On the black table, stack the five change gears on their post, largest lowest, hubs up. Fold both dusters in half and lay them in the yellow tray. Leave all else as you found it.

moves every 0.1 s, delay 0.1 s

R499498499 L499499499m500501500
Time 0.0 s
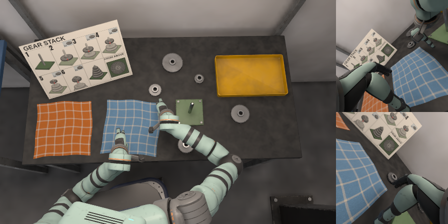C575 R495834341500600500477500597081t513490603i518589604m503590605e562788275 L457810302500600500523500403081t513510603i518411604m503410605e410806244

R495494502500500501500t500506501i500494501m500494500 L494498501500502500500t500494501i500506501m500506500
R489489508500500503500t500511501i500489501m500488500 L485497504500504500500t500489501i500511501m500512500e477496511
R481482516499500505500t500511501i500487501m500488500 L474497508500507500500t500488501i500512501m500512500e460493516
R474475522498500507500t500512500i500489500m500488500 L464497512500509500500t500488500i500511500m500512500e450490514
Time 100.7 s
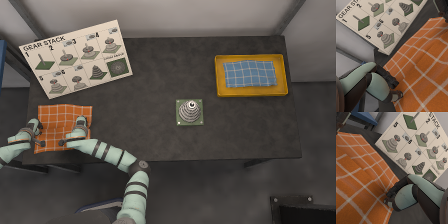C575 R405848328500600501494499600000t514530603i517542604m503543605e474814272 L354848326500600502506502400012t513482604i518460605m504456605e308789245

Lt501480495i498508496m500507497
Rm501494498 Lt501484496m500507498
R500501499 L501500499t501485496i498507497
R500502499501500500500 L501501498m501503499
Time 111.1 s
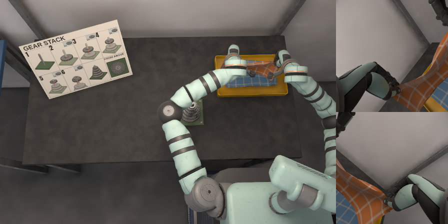C575 R618793387501598519510481598000t514530604i517542605m503540605e670789318 L570792392501598519491519402000t512472604i518462604m504463604e505763320

R517525532514496499500 L516525525514496499500
R517525533514495499500 L516527525514495499500
R516526531513495499500 L516527523513496499500
R514529520510496499500 L513530513510497499500
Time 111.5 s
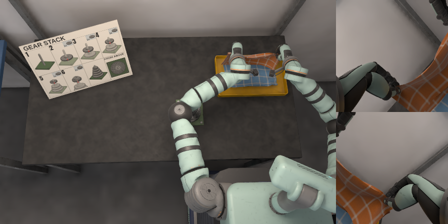C575 R625804403500593538503462592000t514530604i517542605m503540605e676793314 L577804404500592538497538408000t512472604i518462604m504463604e515773322

R511530506506497500500 L510531501506497499500
R506527491501498500500e508510491 L505527489501498499500e507516497
R502522482497499500500 L502522481497499499500e498511497
R500519479495500500500t500515495 L499520478495500500500e495511497
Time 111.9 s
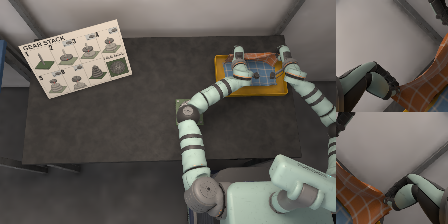C575 R630817407499589546498454589000t514530604i517542605m503540605e679798310 L581817407499589545502545411000t512472604i518462604m504463604e521782321

R499520478494501500500 L499521478495500500500e495512496
R499520478494500500500 L500520479495500500500
R499520479495500500500i500490496 L500520479494500500500
R500520479495500500500 L500520478494500500500
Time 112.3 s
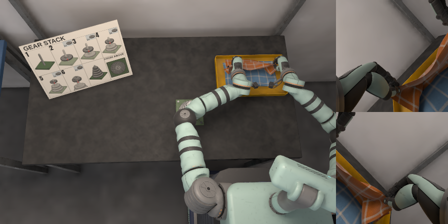C575 R630827398499592538498462592000t514530604i517542605m503540605e683803305 L582827397499592539502539408000t512472604i518462604m504463604e519787319

R500520478495500500500 L499520478495500500500
R500520478494500500500i497490496m501495498 L499520478495500500500
R499519479494500500500t500515495 L500519479495500500500e497508496
R499517479495500500500 L500517479495500500500
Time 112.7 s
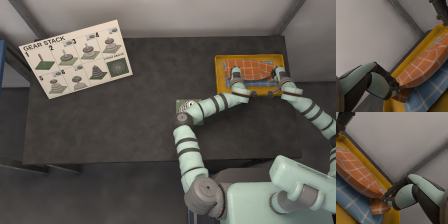C575 R631836389499595531498469595000t514531604i519542605m504539604e685808300 L582836388499595532502532405000t512472604i518462604m504463604e516792317

R500513480497500500500i499489495 L499513480496500500500
R500507484498500500500m500495497 L499507484
R500502489e503500497 L500502489
hold
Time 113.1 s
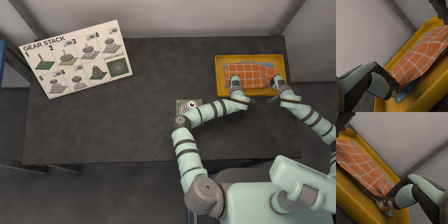C575 R630843381499596526498474596000t514531604i515542605m505539605e687811296 L582842380499596527502527404000t512472604i518462604m504463604e514796315

Rt500516494 L500499498
hold
hold
hold
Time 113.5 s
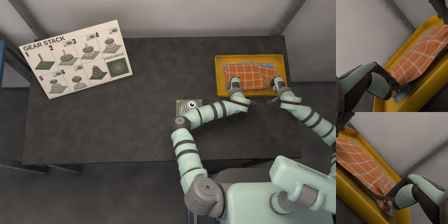C575 R631843380499597526498474597000t514530604i515542605m505539605e687811296 L582843379499596526502526404000t512472604i518462604m504463604e514796314

hold
R499498499 L499498499
L498498499
R499498500
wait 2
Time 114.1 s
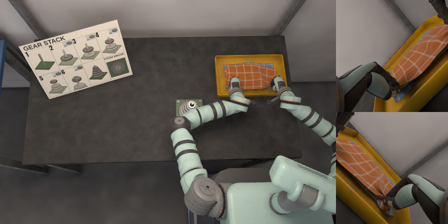C575 R630843380499597526498474597000t514530604i515542605m505539605e687811296 L582843379499596526502526404000t512472604i518462604m504463604e514796314

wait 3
Rt500513495i502491496m499497498 Lt502487496i499507497m500501499
Rt499504498i502500499m499506500 L500498499t501496499i500496501m499492501
Rt498494500i502515501m499515501 Lt500504500i500485502m499486501
Rt498490500i500514500m500518501 Lt500507500i501481501m499484501
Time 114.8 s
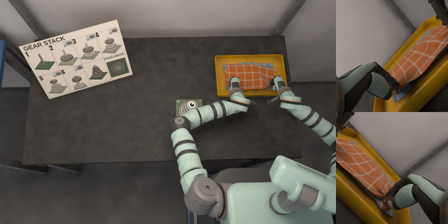C575 R630843380499597526498474597000t514531604i518544605m504541604e687811296 L582843379499596526502526404000t512472604i518461605m504458605e514796314

Rt499489501i500513500 L499498499t500508501i500483500m500487500
Rt500494500 Lt500505501m500492500
Rt500498500i500502500 Li499496500
hold
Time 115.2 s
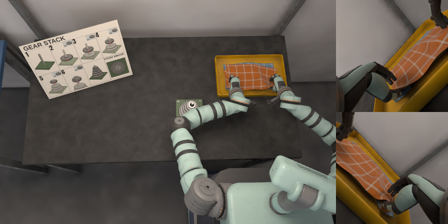C575 R630843380499597526498474597024t513521604i518558605m504557605e687811296 L582843379499596526502526404024t512479605i518442605m503443605e514796314

hold
Lt500499500
hold
L500498499
R499497499 L500497499
hold
R499493498 L499493499
R500486497 L499487498
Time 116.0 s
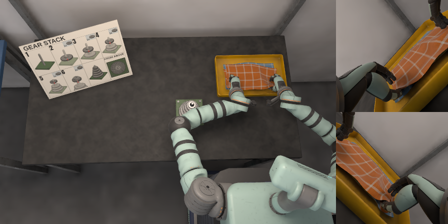C575 R630843380499597526498474597024t513521604i518558605m504558605e687811296 L582842379499596526502526404024t513479605i517442605m503442605e514796314

R500477495 L499478495
R501469491 L498469491e493488504
R504464483 L495464483e489487503
R508463475 L492463474e485490500
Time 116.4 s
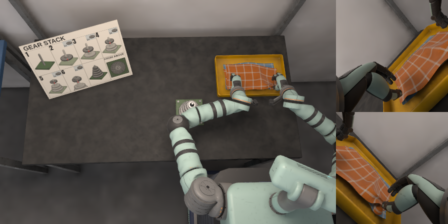C575 R631834378499597526498474597024t513521604i518558605m504558605e689809297 L581834377499596526502526404024t513479605i517442605m503442605e512793315

R510464466t500494500i500506500m500506500 L489464467t500506500i500495500m500494500e483493497
R513466460t500488500i500512500m500512500 L487466461t500512500i500489500m500489500e483494496
R512472464t500484500i500516500m500516500 L487471464t500516500i500485500m500484500
R509479472t500482500i500517500m500517500 L490478472t500518500i500483500m500483500
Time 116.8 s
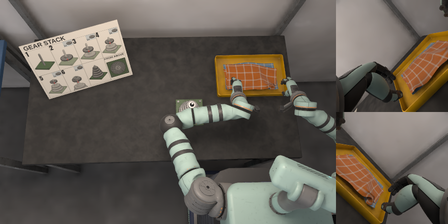C575 R635819364499596526498474596035t513516604i518563605m504563605e697805292 L577819364500596527502527404034t512484605i517437605m503437605e504789314

R505487483t500484501i500518500m500518500 L494487483t500518500i500482500m500482500
Rt500484499i500514499m500516500 L497495493t500516498i500487499m500484500
R500498499i500509498 Li500491498
hold
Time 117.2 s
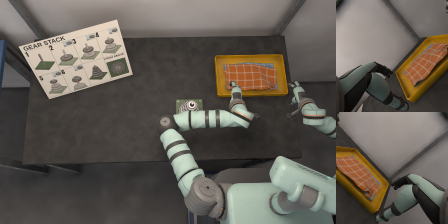C575 R638813357499597526498474597078t513495605i518586605m504585606e701802290 L574813356499596527502527404078t512505605i517415605m503416606e501789313

hold
R500498498
hold
hold
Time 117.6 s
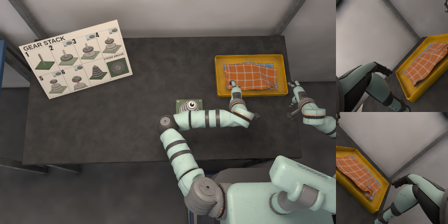C575 R638813357499597526498474597081t513490603i518587605m504590606e701802290 L574813356499596526502526404081t512510603i517414605m503411605e501789313

hold
hold
hold
hold
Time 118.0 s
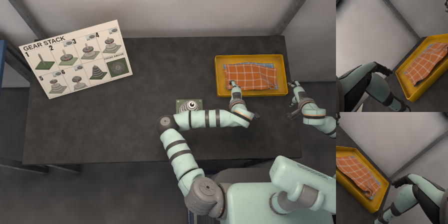C575 R638813357499597526498474597081t513490603i518587605m504590606e701802290 L574813356499596526502526404081t512510603i517414605m503411605e501789313

hold
hold
hold
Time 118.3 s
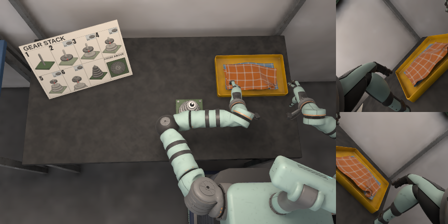C575 R638813357499597526498474597081t513490603i518587605m504590606e701802290 L574813356499596526502526404081t512510603i517414605m503411605e501789313

hold
hold
hold
hold
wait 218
done
